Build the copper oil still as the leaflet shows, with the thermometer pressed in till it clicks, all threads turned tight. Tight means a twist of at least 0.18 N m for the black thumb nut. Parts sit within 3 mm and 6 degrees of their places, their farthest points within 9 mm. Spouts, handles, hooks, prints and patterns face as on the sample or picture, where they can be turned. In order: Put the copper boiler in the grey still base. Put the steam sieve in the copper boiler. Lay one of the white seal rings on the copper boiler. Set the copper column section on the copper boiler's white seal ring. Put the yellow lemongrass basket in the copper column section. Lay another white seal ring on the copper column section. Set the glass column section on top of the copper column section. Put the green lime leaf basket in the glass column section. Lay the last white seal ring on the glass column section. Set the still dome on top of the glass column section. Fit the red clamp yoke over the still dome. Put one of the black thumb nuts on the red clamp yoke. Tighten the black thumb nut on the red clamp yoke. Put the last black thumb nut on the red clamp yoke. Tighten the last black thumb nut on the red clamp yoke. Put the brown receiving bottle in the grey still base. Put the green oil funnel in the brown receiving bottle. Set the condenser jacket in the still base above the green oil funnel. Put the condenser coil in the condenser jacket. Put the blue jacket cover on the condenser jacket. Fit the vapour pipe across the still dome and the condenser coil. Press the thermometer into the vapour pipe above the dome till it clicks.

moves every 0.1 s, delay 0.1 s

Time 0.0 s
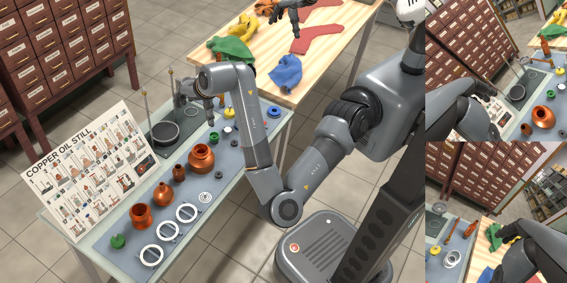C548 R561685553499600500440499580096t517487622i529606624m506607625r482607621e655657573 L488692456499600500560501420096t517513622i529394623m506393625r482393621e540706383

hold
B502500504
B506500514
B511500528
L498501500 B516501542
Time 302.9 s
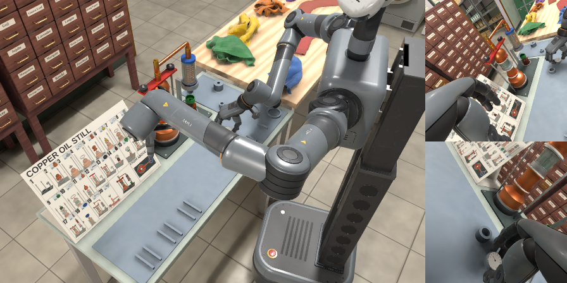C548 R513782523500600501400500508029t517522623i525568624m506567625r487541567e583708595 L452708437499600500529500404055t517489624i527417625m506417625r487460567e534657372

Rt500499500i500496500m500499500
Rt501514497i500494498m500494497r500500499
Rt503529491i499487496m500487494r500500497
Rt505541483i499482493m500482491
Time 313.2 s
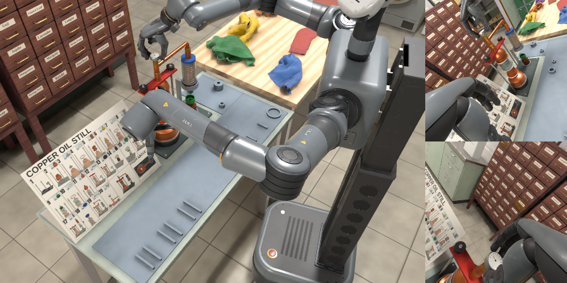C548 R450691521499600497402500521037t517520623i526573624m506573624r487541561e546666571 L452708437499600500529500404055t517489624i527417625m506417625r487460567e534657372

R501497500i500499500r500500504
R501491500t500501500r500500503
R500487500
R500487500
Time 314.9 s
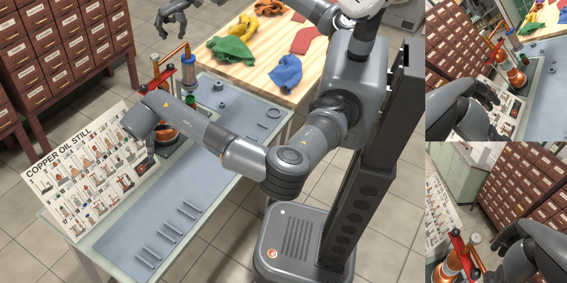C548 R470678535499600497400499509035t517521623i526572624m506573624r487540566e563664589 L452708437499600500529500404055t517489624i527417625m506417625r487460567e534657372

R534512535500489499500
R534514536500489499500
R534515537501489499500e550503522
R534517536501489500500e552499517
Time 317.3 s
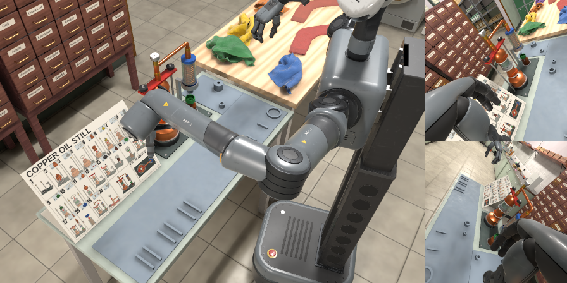C548 R549708574499600501413500451035t517521623i526572624m506573624r487540566e651633570 L452708437499600500529500404055t517489624i527417625m506417625r487460567e534657372

hold
hold
hold
hold
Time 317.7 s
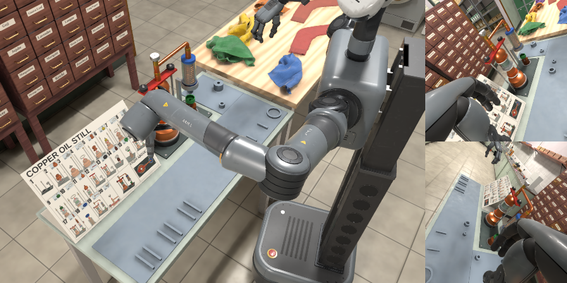C548 R549708574500600501413500451035t517521623i526572624m506573624r487540566e651633570 L452708437499600500529500404055t517489624i527417625m506417625r487460567e534657372

hold
hold
hold
hold
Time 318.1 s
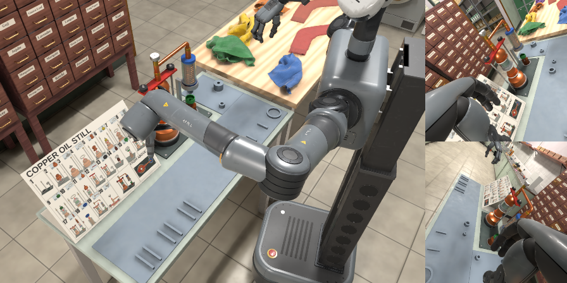C548 R549708574500600501413500451035t517521623i526572624m506573624r487540566e651633570 L452708437499600500529500404055t517489624i527417625m506417625r487460567e534657372

hold
hold
hold
hold
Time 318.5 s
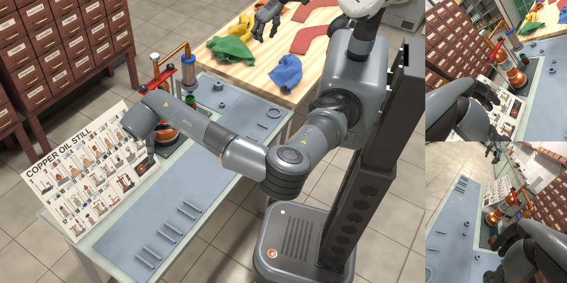C548 R549708574500600501413500451035t517521623i526572624m506573624r487540566e651633570 L452708437499600500529500404055t517489624i527417625m506417625r487460567e534657372

done
